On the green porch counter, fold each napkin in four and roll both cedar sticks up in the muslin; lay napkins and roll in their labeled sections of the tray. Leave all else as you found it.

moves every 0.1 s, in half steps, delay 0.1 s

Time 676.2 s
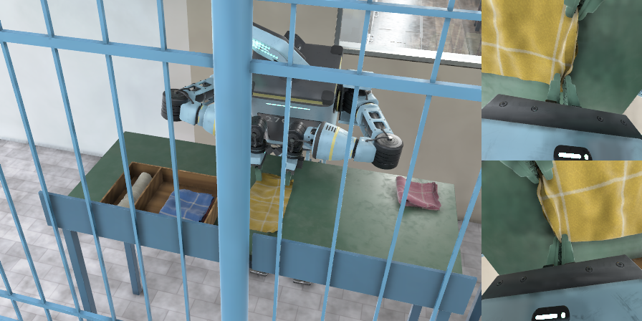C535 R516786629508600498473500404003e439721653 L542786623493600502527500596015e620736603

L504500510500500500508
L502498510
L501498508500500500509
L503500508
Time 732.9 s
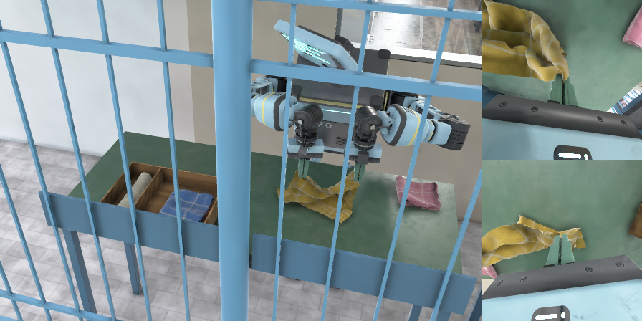C535 R550749586498600494400498502002e496708641 L595748580498600494599501485002e668715599

R488448514496516501500 L501448494494510501500e502452514
R487444510494518501500 L501444492494512499500e498460512
R487438510494520499500 L500440490494512501500e491466509
R487434506494518499500 L500436490494510501500
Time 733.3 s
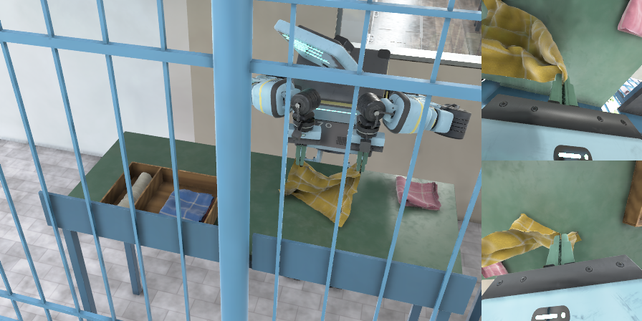C535 R547737588497599490401499515002e494702645 L595736579497599490597500477002e668707601

R488430502494514501500 L500430490492506501500
R492432501494508501500 L500432490494502501500
R492434501494506501500 L500436488494500501500
R494440499494504501500 L498440488494500501500
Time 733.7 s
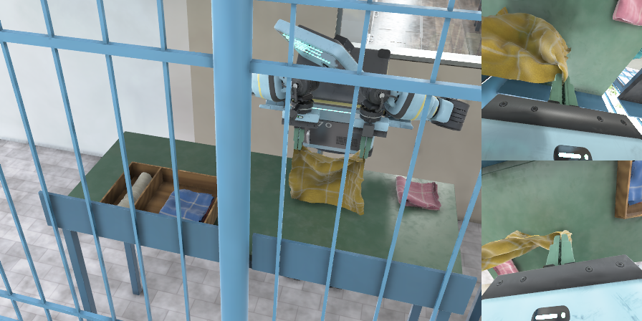C535 R545722589496599486403500523002e495695648 L595722576496599486596500474002e665700603

R495446497494504503500 L498444490494500501500e486468514
R495450497 L499450492496500501500e486470514
R498456498496502501500 L499456492496500501500e486476512
R500474498 L499474494
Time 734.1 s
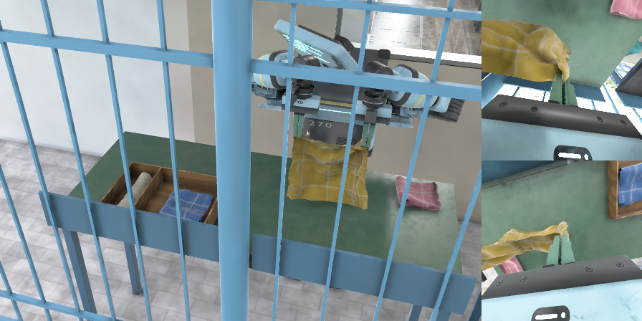C535 R544711588495598483403499526002e498689649 L595710575495598483596500474002e662694606

R500492498
hold
R500500500
hold
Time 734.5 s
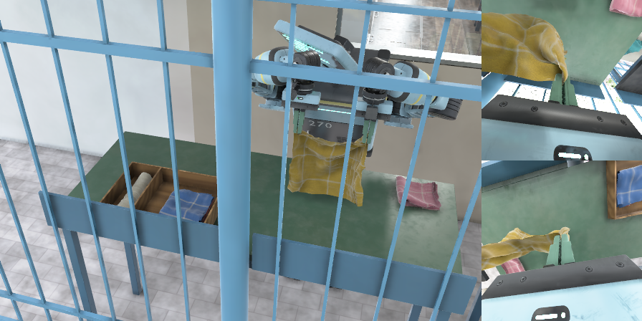C535 R544709588495598482403500526002e500688650 L595708574495598482596500473002e661692607

hold
hold
hold
hold
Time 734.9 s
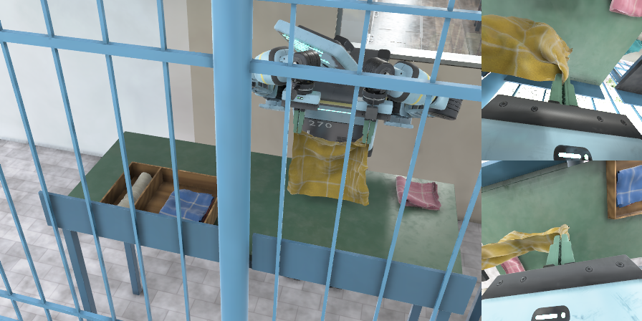C535 R544708588495598482403500526002e500688650 L595708574495598482596500474002e661692607

hold
hold
hold
hold
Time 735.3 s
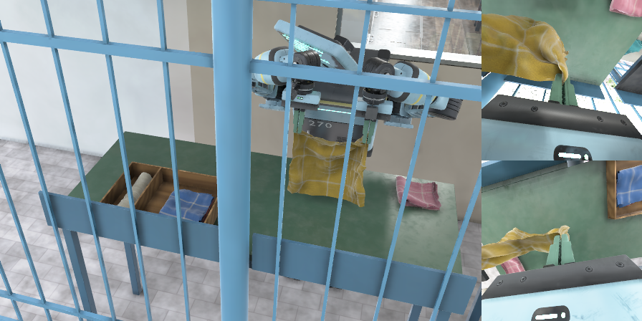C535 R544708588495598482403500526002e500688650 L595708574495598482596500474002e661692607

hold
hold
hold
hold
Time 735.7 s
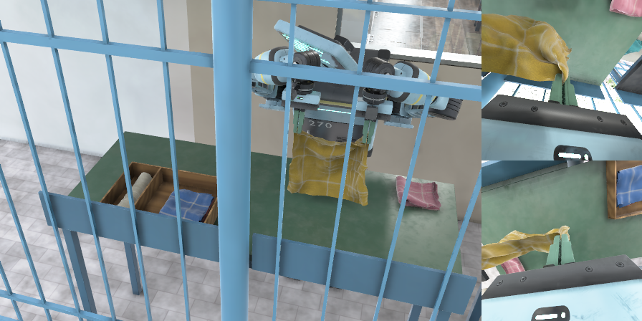C535 R544708588495598482403500526002e500688650 L595708574495598482596500474002e661692607

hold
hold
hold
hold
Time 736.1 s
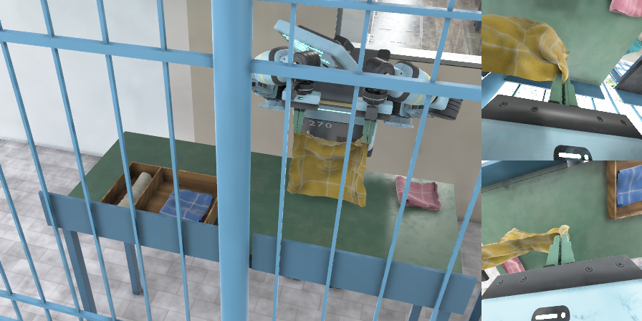C535 R544708588495598482403500526002e500688650 L595708574495598482596500474002e661692607

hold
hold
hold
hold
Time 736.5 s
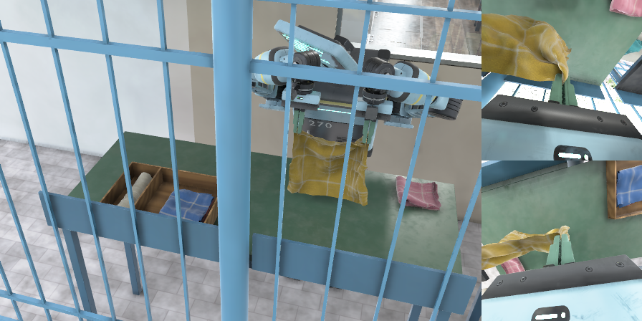C535 R544708588495598482403500526002e500688650 L595708574495598482596500474002e661692607

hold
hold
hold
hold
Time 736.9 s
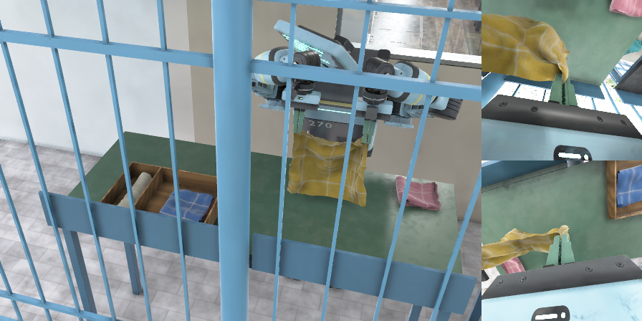C535 R544708588495598482403500526002e500688650 L595708574495598482596500474002e661692607

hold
R500518498 L500518498
R500538498502502500500e488512498 L500538498502500500500
R497554496504502499500e483518497 L500554498504500499500
R500560498504500497500 L500558498504500499500
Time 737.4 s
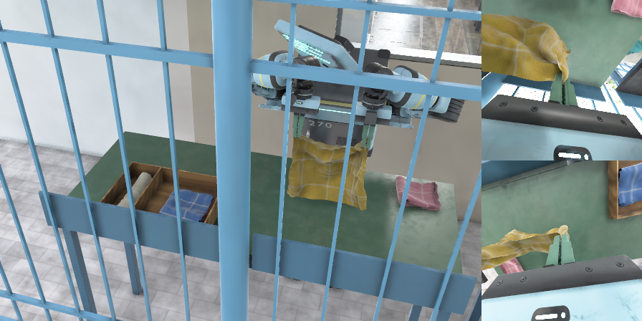C535 R544714588495598483404500527002e498689650 L595713574496598482596500474002e662694606

R500562498504500497500 L500560498504500499500
R500560498504500499500 L498560498504500499500
R500554498504500499500 L500554500504500499500
R498544498504500499500 L502544500504500499500e509516494
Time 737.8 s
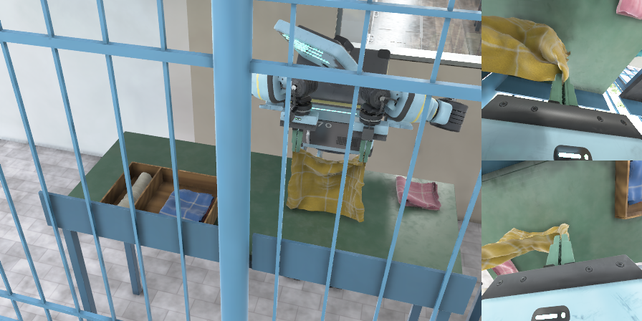C535 R544727588496599485404500527002e494696648 L595726573496599485596500474002e664701603

R498526500 L500526500
hold
hold
hold
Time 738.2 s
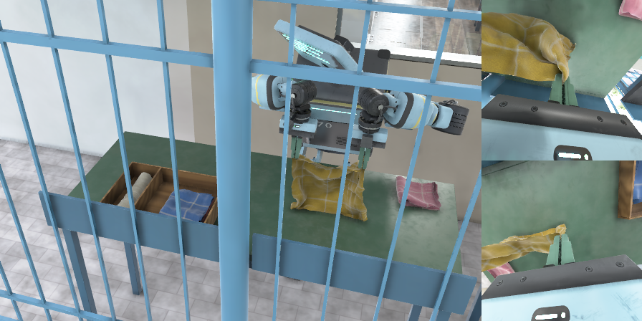C535 R543732588496599487404500527002e493699647 L595731573496599487596500474002e666703602

hold
B497500500
L500500500 B487500500
B472500500
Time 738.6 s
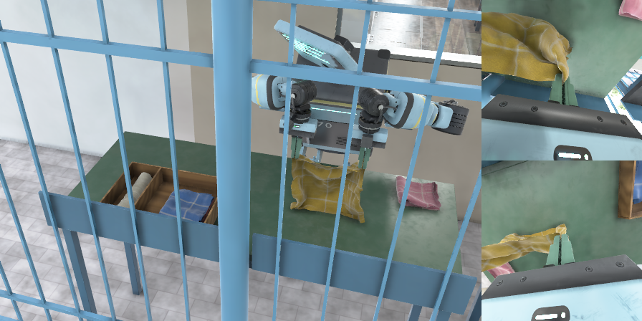C535 R543732588496599487404500527002e493699648 L595731574496599487596500474002e666703602

B458500499
B448500499
B446500499
B451500500
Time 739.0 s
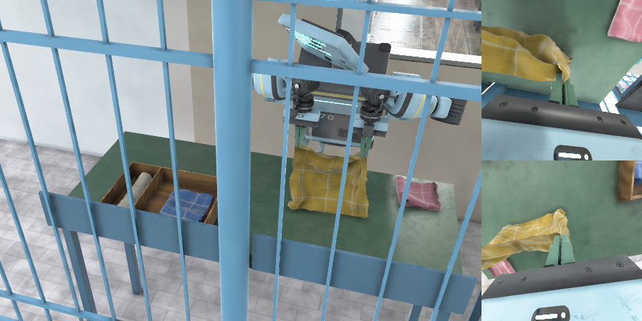C535 R548731607496599487404500527002e497699663 L600731592496599487596500473002e670703618

B462500500
B477500500
hold
hold
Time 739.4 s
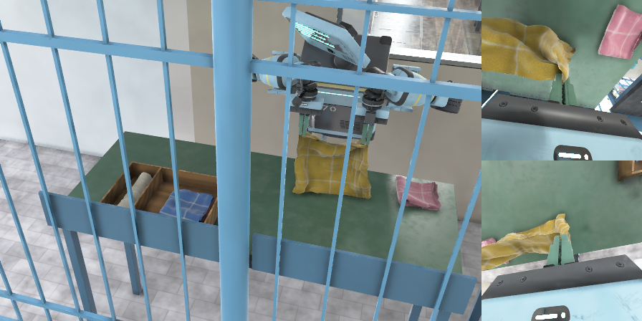C535 R552731621496599486404500527002e501699680 L604730607496599486596500473002e674703634

hold
hold
hold
hold
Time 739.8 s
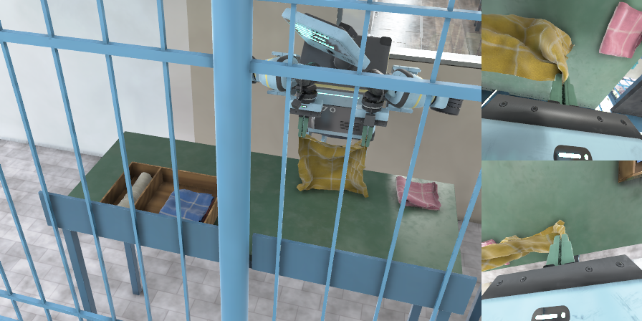C535 R552731620496599487404500527002e501699679 L603731605496599487596500473002e674703634

hold
hold
hold
hold
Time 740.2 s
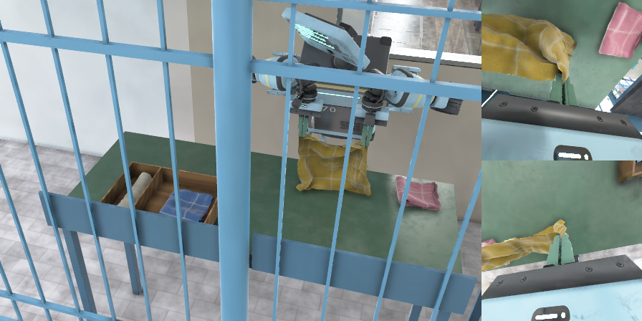C535 R552731620496599487404500527002e501699680 L603731605496599487596500473002e674703634

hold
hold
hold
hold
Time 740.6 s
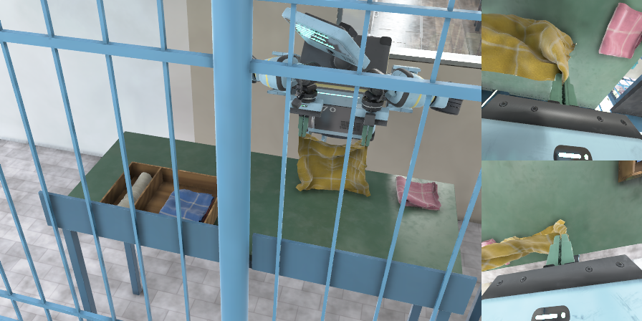C535 R552731620496599487404500527002e501699680 L603731605496599487596500473002e674703634

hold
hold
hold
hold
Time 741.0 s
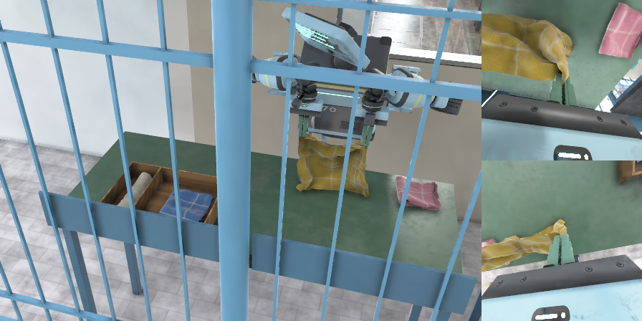C535 R552731620496599487404500527002e501699680 L603731605496599487596500473002e674703634

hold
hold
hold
R500502502 L500502502
R504508512 L504510512
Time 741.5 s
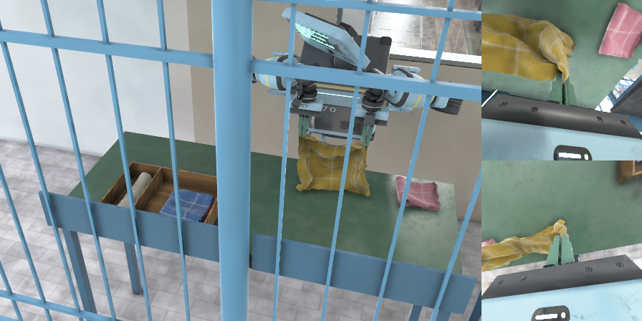C535 R552731620496599487404500527002e501699680 L603731605496599487596500473002e674703634

R506518523502500500500 L508518523502500500500
R509524533 L511524533
R510528537504500497500 L512528539504500499500
R512530541 L513532543
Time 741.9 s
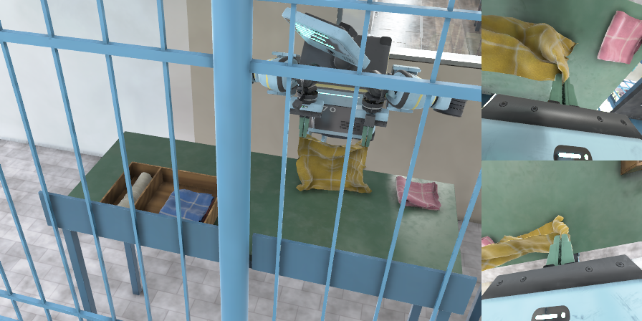C535 R553735625496599488404499527002e499700681 L605735611496599487596500473002e677705634

R510530541504500499500 L513532543504500499500
R512530541504500499500 L510530541504500497500
R512528539504500497500 L510530539504500497500e516508501
R510526535e487504508 L510526535504500499500e517504503
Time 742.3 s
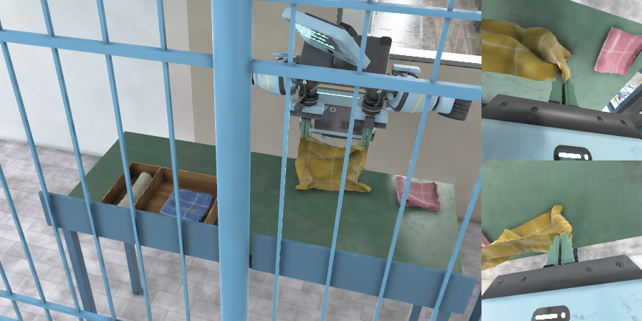C535 R556742634497599490404500527002e495703682 L607742620498599490596500473002e682708634

R507520529504500499500 L511520529
R505510517502500500500 L507512517502500500500
hold
hold
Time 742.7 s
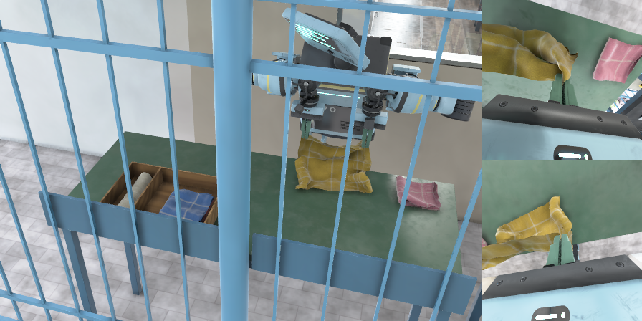C535 R557746639498600491404500527002e493704683 L609746625498600491596500474002e685710634

hold
hold
hold
hold
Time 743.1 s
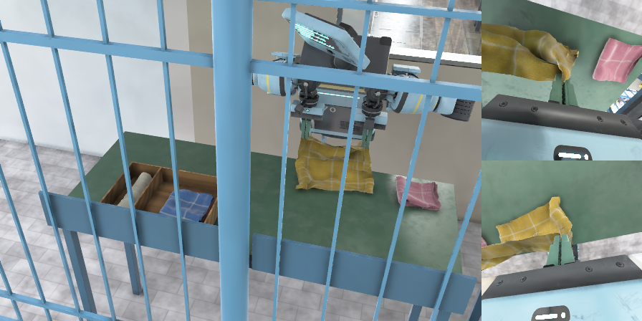C535 R557746639498600491404500527002e493704683 L609746625498600492596500474002e685710634

hold
hold
hold
hold
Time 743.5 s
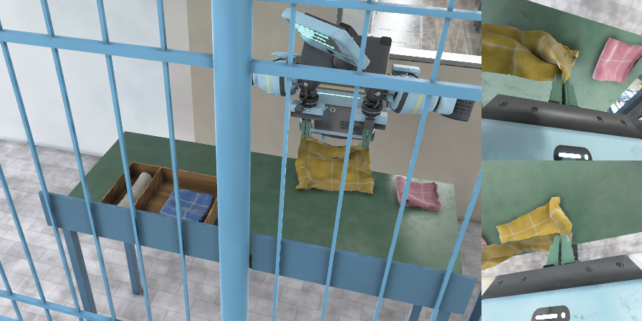C535 R557746639498600491404500527002e493704683 L609746625498600492596500474002e685710634

hold
hold
R502508510502498500500 L502508516502498500500
R505514519502494500500 L507514531502496500500
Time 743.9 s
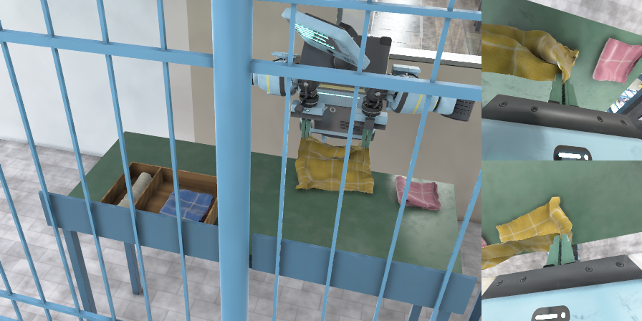C535 R557746639498600491404500527002e493704683 L609746625498600492596500474002e685710634

R506518523502494500500 L508518537502494500500
R505520521502494500500 L508520535502494500500
R503524520504492499500 L508524535504492499500
R502528516504492499500 L507526533504492499500
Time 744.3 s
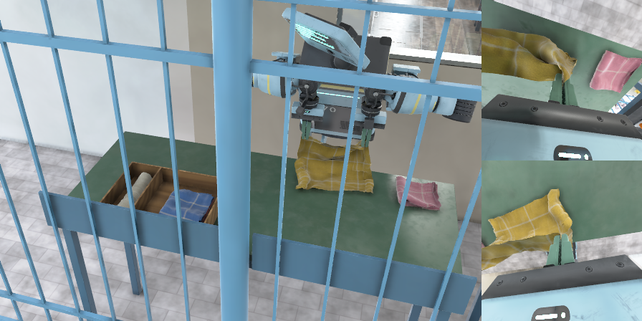C535 R558750644498600493402500522002e491706683 L611750633498600493598500478002e686711634

R502532514504492499500 L505530530504492499500
R500534510504492499500 L504534524506492499500e506508499
R499540506506492499500 L501540516506492499500
R498544500506492497500 L498544510506492499500
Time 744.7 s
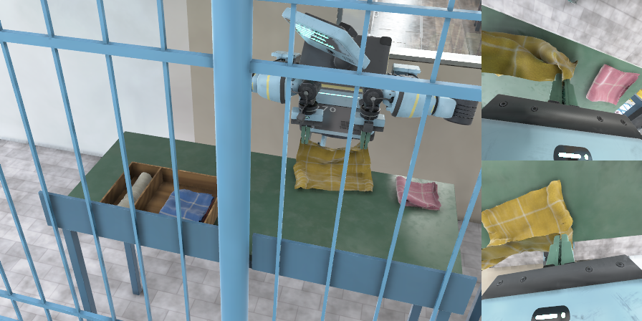C535 R558757647499600496401500516002e490709683 L611757639499600496599500484002e688713634

R497548492506492499500 L497548507506492499500
R494546485504494499500 L498546500504494499500
R495542479502496500500e501518494 L498542488
R496538472 L496538474
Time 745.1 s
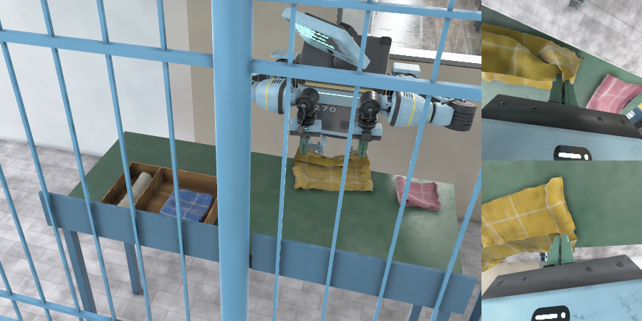C535 R557767645500600500401500511002e489716682 L611767639500600500599500489002e687718633

R497534470 L495532468
R497530468 L497530468
R495526470 L497526468
R496522472 L496524472
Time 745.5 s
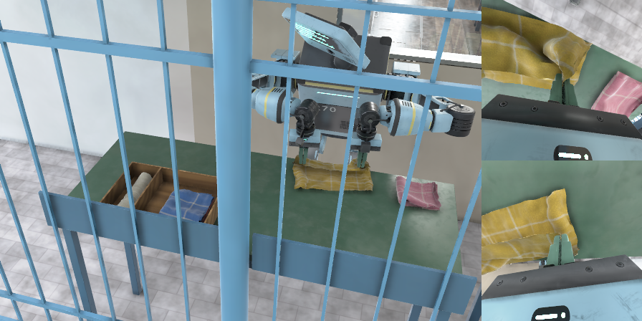C535 R557774638500600500401500510002e491719679 L610774633500600500599500489002e687723632

R496520474 L496520474500498500500e498506498
R496518476 L498518476e494500499
R498510486 L499510484e496504499
Re502498498 Le500504500
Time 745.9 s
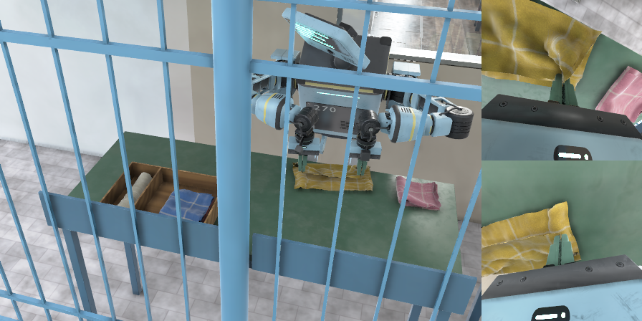C535 R556778633500600500401500510002e492722678 L610778627500600500600500490002e686724632

hold
hold
R500504500
hold
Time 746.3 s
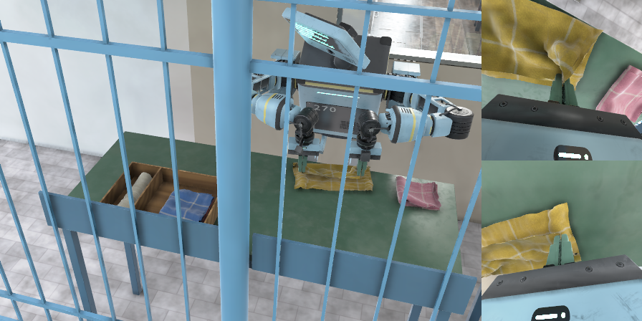C535 R556778633500600500401500510002e493722678 L610778627500600500599500490002e686725632

hold
R497502494 L497502496
R496506486500498500500 L494506489
R493510479 L494512485500498500500
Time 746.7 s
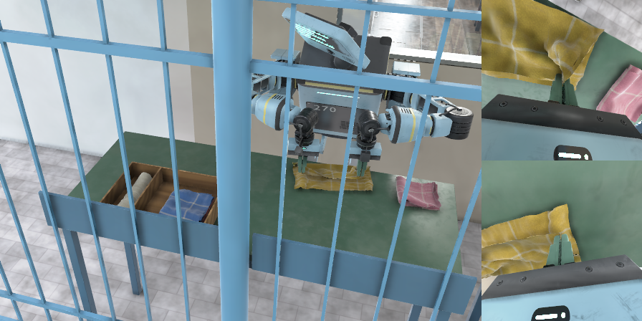C535 R556778632500600500401500510002e493722677 L609778626500600500599500490002e686725631

R492514477500498500500 L493514483
R492516477 L493514483500498500500
R490516477500498500500 L493516483500498500500
R490516477 L496518485500498500500
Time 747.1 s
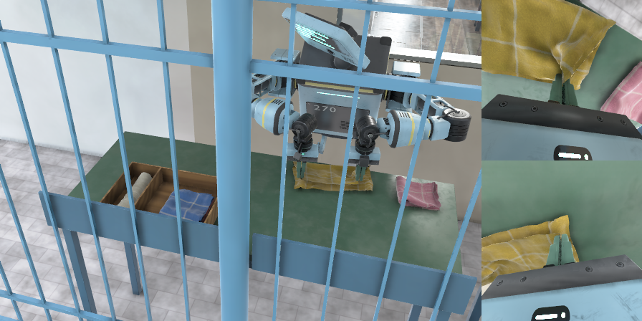C535 R554782627500600500400500509002e494724676 L608781623500600500600500492002e684727631

R493518481 L496520486
R496518485 L496520488
R496516486498498500500 L496518490
R496510490 L497510492
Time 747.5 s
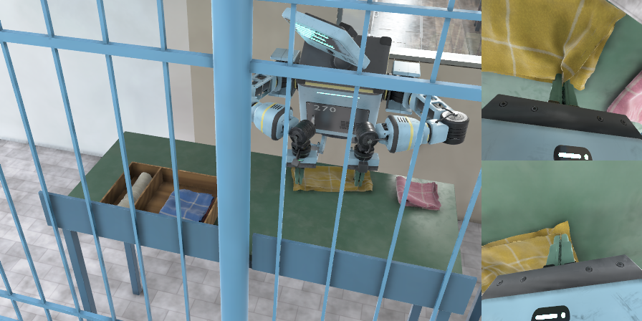C535 R553785623500600500400500508002e495727675 L607786620500600500600500492002e683729630

hold
hold
hold
R499500496 L500500498
R499500494500500500510 L499500494500500500509
